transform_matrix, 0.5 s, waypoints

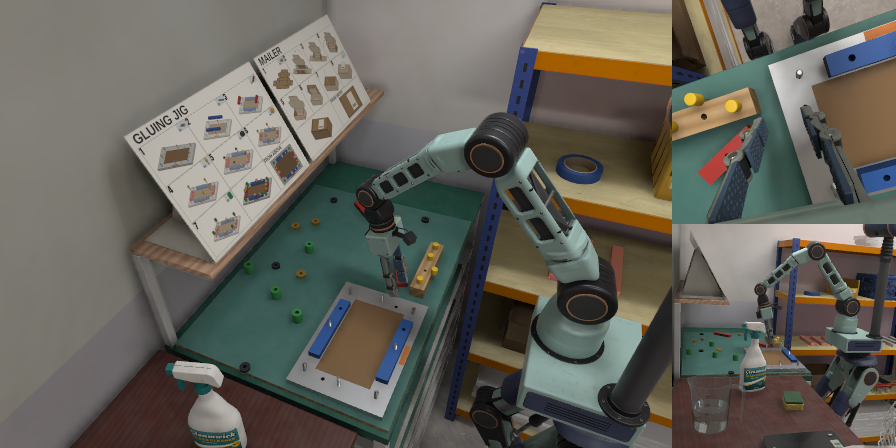R 441 -73 83, -27 2 -96, 7 100 0, 48. Base. Camera 186 829 1010, 34 -71 -62, -91 -41 -3
matrix: -0.961 0.066 -0.269 0.441 0.064 0.998 0.017 -0.073 0.269 -0.001 -0.963 0.083; gripper: 0.048
base: 0.000 0.000 0.000

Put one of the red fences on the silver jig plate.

matrix: -0.630 0.776 -0.037 0.460 0.774 0.631 0.048 -0.157 0.061 0.001 -0.998 0.080
